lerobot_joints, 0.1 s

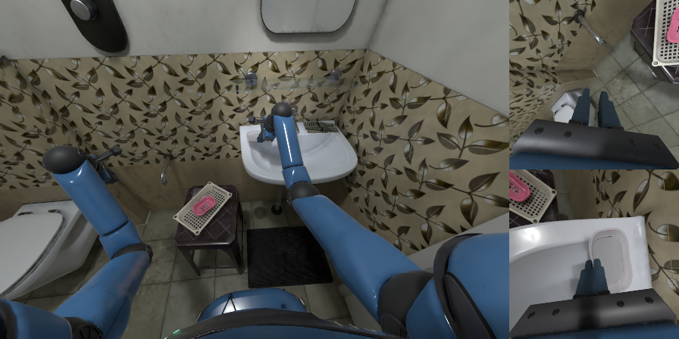R joints -4 52 69 15 -94 95, 770 -107 868, 41 28 -87, 90 0 43, 2. L joints 30 33 112 3 -114 97, 569 484 894, 47 22 -85, -69 -51 -51, 19. Torso joints 464. Head -6 48. Camera 109 -8 1389, 67 -7 -74, -11 -99 0
{"right_j1.pos": -4.4, "right_j2.pos": 51.5, "right_j3.pos": 69.1, "right_j4.pos": 14.5, "right_j5.pos": -93.8, "right_j6.pos": 94.9, "right_grip.pos": 2, "left_j1.pos": 29.8, "left_j2.pos": 33.3, "left_j3.pos": 111.9, "left_j4.pos": 2.6, "left_j5.pos": -113.9, "left_j6.pos": 97.0, "left_grip.pos": 20, "t1.pos": 464.2, "pan.pos": -6.1, "tilt.pos": 48.0}

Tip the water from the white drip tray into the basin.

{"right_j1.pos": -1.9, "right_j2.pos": 45.9, "right_j3.pos": 80.5, "right_j4.pos": 16.0, "right_j5.pos": -100.4, "right_j6.pos": 94.5, "right_grip.pos": 0, "left_j1.pos": 29.8, "left_j2.pos": 33.3, "left_j3.pos": 112.0, "left_j4.pos": 2.5, "left_j5.pos": -113.9, "left_j6.pos": 97.0, "left_grip.pos": 20, "t1.pos": 464.3, "pan.pos": -6.1, "tilt.pos": 48.0}
